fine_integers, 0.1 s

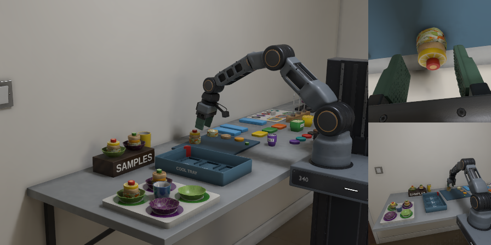R 37 -594 99, 3 -25 -97, 99 11 1, 55. Base. Camera 1761 632 609, -77 -59 -23, -61 79 1
3666,-59420,9877,19600,21835,-2495,5539,0,0,0

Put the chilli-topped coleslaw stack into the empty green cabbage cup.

3653,-58988,9851,19772,21791,-2446,6148,-3,0,3
